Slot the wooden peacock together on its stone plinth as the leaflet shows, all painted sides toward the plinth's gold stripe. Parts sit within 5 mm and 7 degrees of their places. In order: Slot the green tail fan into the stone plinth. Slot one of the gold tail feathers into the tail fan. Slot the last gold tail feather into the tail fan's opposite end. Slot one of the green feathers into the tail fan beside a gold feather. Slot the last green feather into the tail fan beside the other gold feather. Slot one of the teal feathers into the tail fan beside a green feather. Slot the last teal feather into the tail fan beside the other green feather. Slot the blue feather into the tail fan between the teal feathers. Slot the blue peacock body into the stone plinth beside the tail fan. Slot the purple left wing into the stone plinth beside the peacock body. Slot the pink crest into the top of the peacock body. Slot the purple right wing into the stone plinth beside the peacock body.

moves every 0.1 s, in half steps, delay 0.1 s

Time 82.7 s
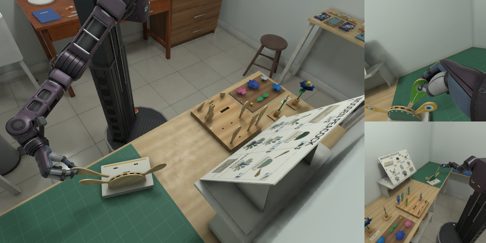C551 R432655321587549500505492400000t513534603i520544605m505544605r491536547l482535542e413622406

R505506504
hold
hold
hold
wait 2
R506496505
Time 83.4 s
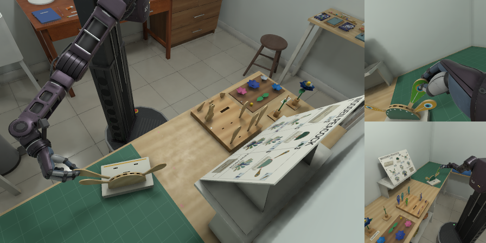C551 R432656321587549500504493400000t513534603i520544605m505544605r491536547l482535542e414623405

hold
hold
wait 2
R505502504497500500500m497477483
R509504506494498499500
R510508507493498498500
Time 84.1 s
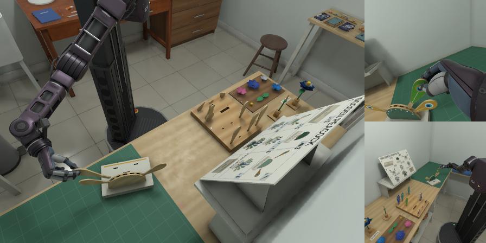C551 R433657321587549500504491400000t513534603i520544605m506544605r491536547l482535542e414624406

R512508506
R511506504
R507504502
R507504502
R507504502
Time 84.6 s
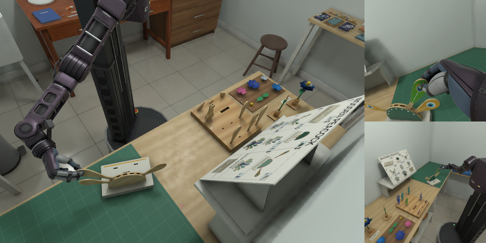C551 R434658322588548499505489401000t513534603i520544605m506544605r491536547l482535542e415625406

R508502504
R506502505
R509504506
R509506506
R511508504
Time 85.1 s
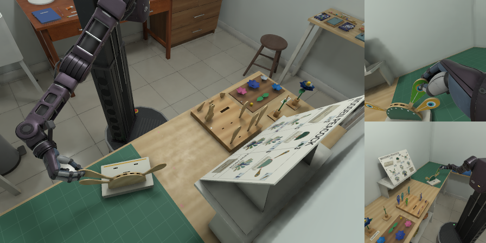C551 R435659322588548499505489401000t513534603i520544605m506544605r491536547l482535542e416626406

R512510506
R514510505
R512510506
R512510506
R512510506t505536476i494480488m497476482
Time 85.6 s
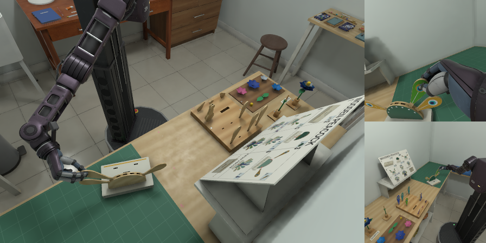C551 R437661322588548499505489401000t513534603i520544605m506544605r491536547l482535542e417627407

R514510505
R514512505
R512510506
hold
R502498503
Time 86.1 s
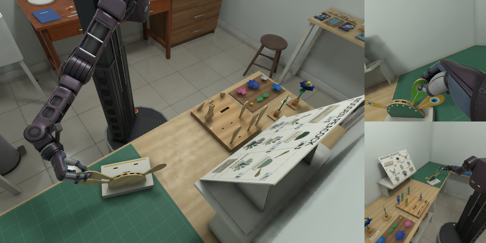C551 R438663323588548499505489401000t513534603i520544605m505544605r491536547l482535542e418628407

hold
hold
hold
hold
hold
Rt504530483i495484492m498480486
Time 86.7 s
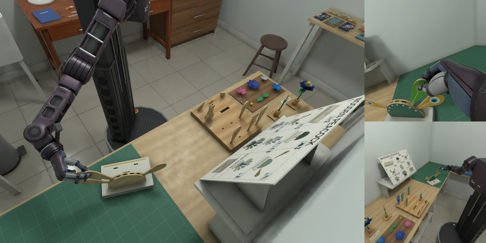C551 R438663323588548499505489401000t513534603i520544605m505544605r491536547l482535542e418628407

R502496503t501513495i498494497m499492495
Rt500499500i500501500m500501500
R500494503t500498500i500503500m500503500
R487484500t500496500i500504500m500505500
R474470499t500488500i501512500m500513500r500498502l500499501
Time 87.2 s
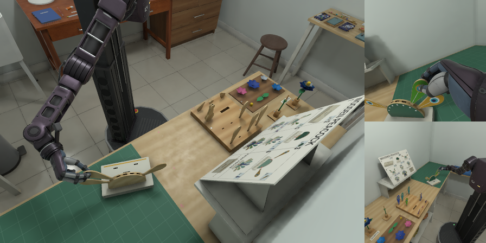C551 R438663323588548499505489401003t513531604i521547605m505547605r491536547l482535542e417628407

R478460501500494503500i500511500m500511500r500498505l501498504
R498456507499490506500t500493500m500507500r500498505l500499503
R534456515500486507500i499502500r500500503l501499505
R567458530500484507500r500500502
R593460541500486507500r500500502l500499503
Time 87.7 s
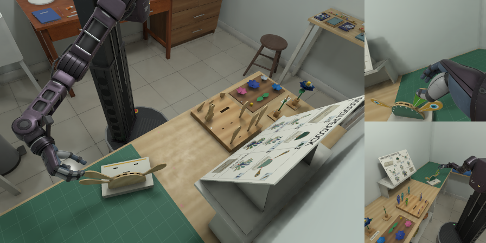C551 R438653324585552506513490401024t513521604i520558605m505558605r491534552l482533547e413625408

R605466547499488506500
R610470550501488504500r500500502l500500501
R611476552500488503500
R611482552500490503500
R612484553500492503500r500500501
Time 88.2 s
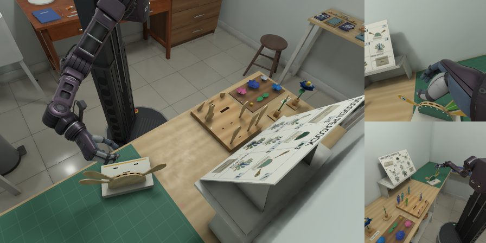C551 R463646336582556514523491403024t513521604i520557605m505558605r492534555l482533550e411632417

R609488556500492503500
R610490557500492503500
R609492559500492503500
R607494560500494503500
R607498563501494502500
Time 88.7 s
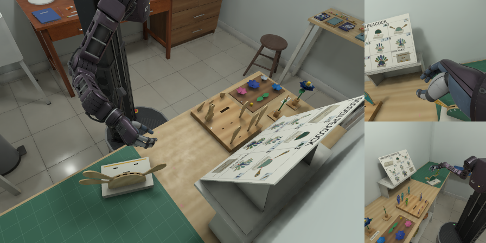C551 R490644350579558519530491405024t513521604i520557605m505558605r492533555l482533550e414636420

R607500563501494502500
R607502563
R605504564498496501500
R603506568498496501500
R600508567500494503500
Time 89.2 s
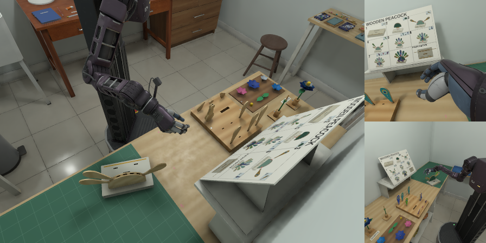C551 R516645366577559522533492406024t513521604i520557605m505558605r492533555l482533550e425643421

R601510569
R601512569498496501500
R600514570498496501500
R598518571
R594520572500498500500
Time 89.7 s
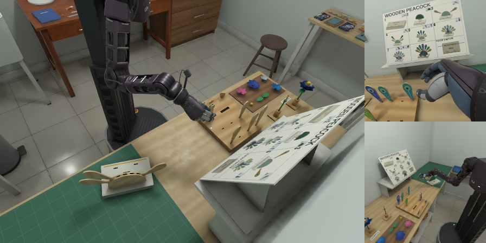C551 R541648383575561525537492407024t513521604i520557605m505558605r492533555l482533550e444650426

R594520572500496500500
R592522573498496501500
R591526575e563502531
R590530577498498501500e550498517
R587534577498496501500e545492504
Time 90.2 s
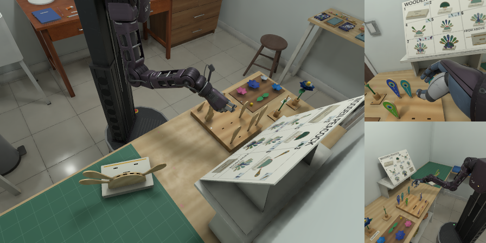C551 R567655403574562526539492408024t513521604i520557605m505558605r492533555l482533550e466653437

R583538575e546490498
R578542571500494500500e545488494
R563546558498492501500e537488492
R546548541498492501500e532490499
R528550524e522494506
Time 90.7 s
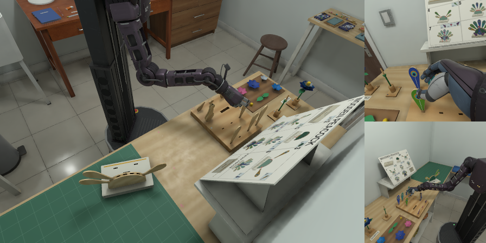C551 R584665417573563529543491410024t513521604i520557605m505558605r492533555l482533550e475651436

R518546514e514496505
R508530507
hold
hold
hold
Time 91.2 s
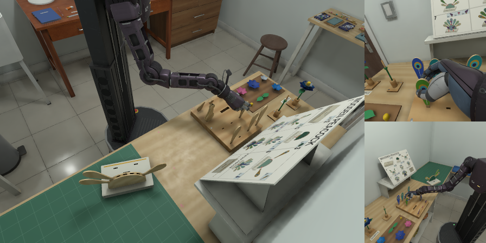C551 R587673420572562530544491411024t513521604i520557605m505558605r492533555l482533550e478650437

hold
hold
hold
R497500500
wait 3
R500498500t500503501i500496500m500495500
hold
R500498500t500504500i500496500m500495500
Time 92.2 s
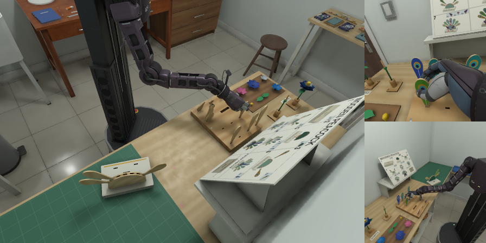C551 R587673419572562530544491411021t513522604i520555605m505555605r492533555l482533550e478650437

R500498500t500505500i500495500m500495500
Rt500505500m500495500
Rt500505500i500495500m500495500
Rt500505500i500495500m500494500
Rt500505500i500495500m500494500
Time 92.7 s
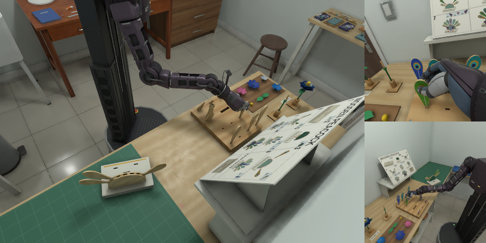C551 R587672419572562530544491411007t513529605i520549605m505548606r492533555l482533550e478650437

Rt500505500i500495500m500495500
Rt500508497i499497498m500496497
Rt503525488i497490495m499488492r500500498l500500499
R500496503t506538476i495483490m498482487l501500498
R500478503t507539472i495481489m499479485r500500497
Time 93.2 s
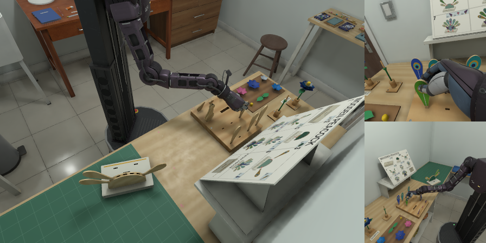C551 R587672419572562530544491411000t513533604i520544605m504545605r492533555l482533549e478650437

R498460501498500501500i495480489l501500498
R496452498496502505500t507537474m499478485r500500498l500500498
R491456492496504508500r500500498l500500498
R480456473492506513500i495479488r500500498l500500498
R465452454489506516500
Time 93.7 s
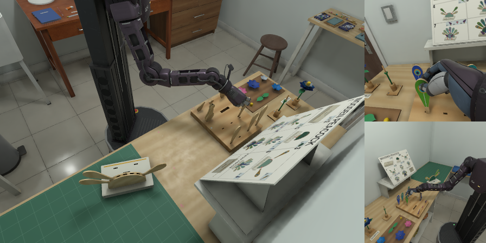C551 R587664418571565528543491410000t513535603i520545605m505544605r492533552l482533546e479650435

R451448437490506517500r500500498l500501498
R442446426492506516500
R438448424491506514500e470478433
R437448422491506514500r500501499l500501499e466474431
R435452423492504513500
